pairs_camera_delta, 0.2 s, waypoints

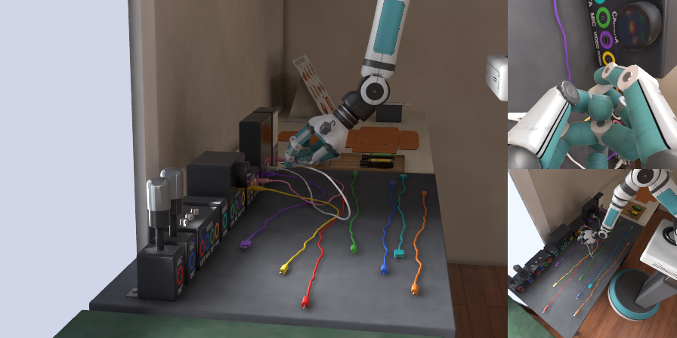R 96 -7 1856, -71 69 15, -21 -41 89, 17, tips 0 14 125, 17 -6 148, 10 14 146, 15 -11 103, 23 8 79. Base. Camera 519, 0 -98 -21

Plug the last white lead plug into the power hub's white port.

position x=+3 y=-1 z=+51 rotation rx=+0.5 ry=+3.9 rz=+0.7 grip=+8 thumb thumb_x=+0 thumb_y=+14 thumb_z=-24 index index_x=-9 index_y=+18 index_z=-8 middle middle_x=+3 middle_y=-21 middle_z=-9 ring ring_x=-2 ring_y=-6 ring_z=-9 little little_x=-3 little_y=-2 little_z=+14
